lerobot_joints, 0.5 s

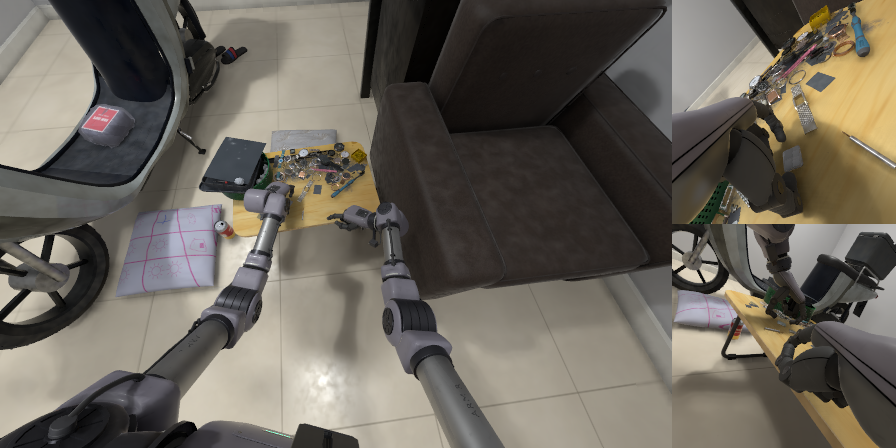R joints 35 -14 45 47 -66 -70, 563 58 8, -7 39 -92, 41 85 33, 0, tips 33 78 94, 26 110 121, 5 40 64, -11 37 59, -27 36 54. L joints 24 4 65 7 -49 -7, 627 303 6, 5 1 -100, -100 6 -5, 24, tips 16 -20 109, 23 -73 109, 5 -43 74, -11 -40 66, -27 -37 59. Torso joints 14. Base. Camera 219 12 804, 40 8 -91, 21 -98 0
{"right_j1.pos": 34.8, "right_j2.pos": -14.3, "right_j3.pos": 45.3, "right_j4.pos": 46.8, "right_j5.pos": -65.9, "right_j6.pos": -70.4, "right_grip.pos": 0, "right_thumb_x.pos": 32.7, "right_thumb_y.pos": 78.0, "right_thumb_z.pos": 94.4, "right_index_x.pos": 26.5, "right_index_y.pos": 110.2, "right_index_z.pos": 121.3, "right_middle_x.pos": 5.0, "right_middle_y.pos": 40.4, "right_middle_z.pos": 64.2, "right_ring_x.pos": -11.2, "right_ring_y.pos": 37.3, "right_ring_z.pos": 58.7, "right_little_x.pos": -26.8, "right_little_y.pos": 36.0, "right_little_z.pos": 54.4, "left_j1.pos": 24.0, "left_j2.pos": 4.1, "left_j3.pos": 65.1, "left_j4.pos": 7.1, "left_j5.pos": -49.5, "left_j6.pos": -6.8, "left_grip.pos": 25, "left_thumb_x.pos": 15.5, "left_thumb_y.pos": -19.6, "left_thumb_z.pos": 108.6, "left_index_x.pos": 23.3, "left_index_y.pos": -73.5, "left_index_z.pos": 109.3, "left_middle_x.pos": 5.0, "left_middle_y.pos": -43.4, "left_middle_z.pos": 73.8, "left_ring_x.pos": -11.3, "left_ring_y.pos": -40.1, "left_ring_z.pos": 66.0, "left_little_x.pos": -27.0, "left_little_y.pos": -37.3, "left_little_z.pos": 59.4, "t1.pos": 13.5, "forward.pos": 0.0, "left.pos": 0.0, "turn_left.pos": 0.0}

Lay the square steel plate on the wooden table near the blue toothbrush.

{"right_j1.pos": 34.5, "right_j2.pos": -14.3, "right_j3.pos": 45.7, "right_j4.pos": 46.8, "right_j5.pos": -66.1, "right_j6.pos": -70.3, "right_grip.pos": 0, "right_thumb_x.pos": 32.6, "right_thumb_y.pos": 77.9, "right_thumb_z.pos": 94.4, "right_index_x.pos": 26.2, "right_index_y.pos": 110.3, "right_index_z.pos": 121.3, "right_middle_x.pos": 5.0, "right_middle_y.pos": 40.5, "right_middle_z.pos": 64.1, "right_ring_x.pos": -11.0, "right_ring_y.pos": 37.4, "right_ring_z.pos": 58.6, "right_little_x.pos": -26.9, "right_little_y.pos": 36.0, "right_little_z.pos": 54.3, "left_j1.pos": 23.9, "left_j2.pos": 4.0, "left_j3.pos": 63.6, "left_j4.pos": 7.0, "left_j5.pos": -47.8, "left_j6.pos": -6.9, "left_grip.pos": 25, "left_thumb_x.pos": 15.4, "left_thumb_y.pos": -19.6, "left_thumb_z.pos": 108.6, "left_index_x.pos": 23.4, "left_index_y.pos": -73.0, "left_index_z.pos": 109.5, "left_middle_x.pos": 5.0, "left_middle_y.pos": -43.4, "left_middle_z.pos": 74.6, "left_ring_x.pos": -11.1, "left_ring_y.pos": -39.6, "left_ring_z.pos": 66.3, "left_little_x.pos": -26.9, "left_little_y.pos": -37.3, "left_little_z.pos": 59.2, "t1.pos": 13.5, "forward.pos": -0.1, "left.pos": 0.0, "turn_left.pos": 0.0}
